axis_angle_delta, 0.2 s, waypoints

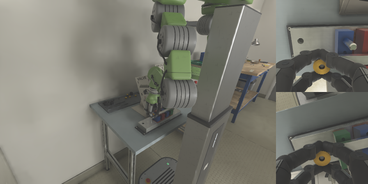R 144 -63 97, 0 0 -100, 23 97 0, 0, tips 19 -4 146, 18 6 146, -18 4 145, -18 -2 144. L 145 153 97, 0 0 -100, -6 -100 0, 0, tips 20 0 144, 18 -6 147, -18 -5 145, -18 5 146. Base. Camera -329 688 551, 69 -60 -40, -64 -77 4

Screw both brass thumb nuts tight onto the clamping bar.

right position: 0.0 0.0 0.1; rotation: 0.00 0.00 -1.00 27.8; thumb: -0.1 2.0 -1.2; index: 0.0 -3.1 -2.0; middle: 0.0 -2.7 -1.8; ring: 0.0 2.6 -1.7
left position: 0.1 0.0 0.1; rotation: 0.00 0.00 -1.00 28.0; thumb: -0.1 -1.5 -0.9; index: 0.0 3.1 -2.0; middle: 0.0 2.9 -1.8; ring: 0.0 -3.0 -1.9
base: 0.0 0.0 0.0
